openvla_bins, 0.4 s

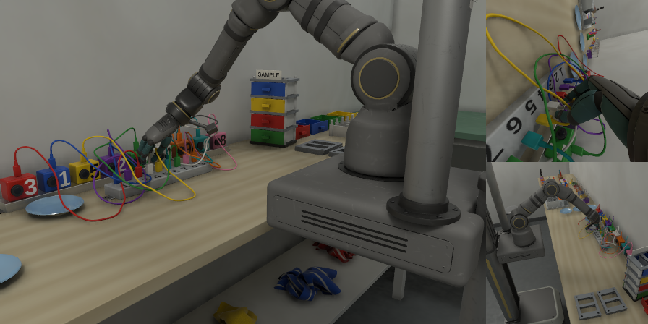R -224 -6 1024, -39 75 54, -64 20 -74, 8, tips 12 25 104, 13 53 106, 5 37 63. Base. Camera 326, 0 -96 -26

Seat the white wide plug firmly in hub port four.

128 127 128 128 128 128 0 128 135 128 128 120 128 128 128 128 128 128 128
